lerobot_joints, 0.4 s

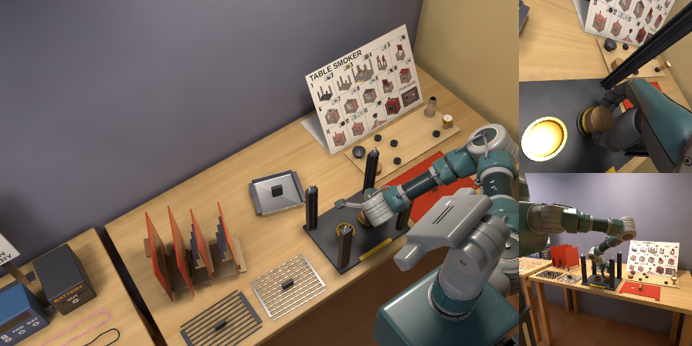R joints 79 48 -120 110 32 -77 129, 488 -224 61, 1 1 -100, 72 -69 0, 38, tips 15 20 124, 24 74 126, 6 73 125, -10 43 56, -22 42 51. Torso joints 790. Base. Camera -118 416 1477, 53 -26 -81, -54 -84 -9
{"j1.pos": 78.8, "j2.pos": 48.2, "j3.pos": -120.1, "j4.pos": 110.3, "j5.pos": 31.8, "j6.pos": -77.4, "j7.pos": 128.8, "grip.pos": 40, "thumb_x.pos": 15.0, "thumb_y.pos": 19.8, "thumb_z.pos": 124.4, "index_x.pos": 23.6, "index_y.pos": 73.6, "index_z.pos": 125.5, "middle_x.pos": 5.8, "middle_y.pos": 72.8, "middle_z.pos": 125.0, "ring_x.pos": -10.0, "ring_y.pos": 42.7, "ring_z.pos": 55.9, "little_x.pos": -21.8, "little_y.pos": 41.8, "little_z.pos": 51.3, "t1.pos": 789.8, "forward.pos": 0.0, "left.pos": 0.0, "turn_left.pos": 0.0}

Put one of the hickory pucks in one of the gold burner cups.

{"j1.pos": 77.4, "j2.pos": 47.3, "j3.pos": -120.3, "j4.pos": 108.7, "j5.pos": 30.9, "j6.pos": -76.5, "j7.pos": 129.6, "grip.pos": 24, "thumb_x.pos": 16.2, "thumb_y.pos": 40.9, "thumb_z.pos": 119.4, "index_x.pos": 22.2, "index_y.pos": 62.2, "index_z.pos": 123.4, "middle_x.pos": 5.8, "middle_y.pos": 61.9, "middle_z.pos": 122.0, "ring_x.pos": -10.1, "ring_y.pos": 43.0, "ring_z.pos": 55.7, "little_x.pos": -21.4, "little_y.pos": 41.8, "little_z.pos": 51.3, "t1.pos": 790.4, "forward.pos": 0.2, "left.pos": -0.2, "turn_left.pos": 0.0}
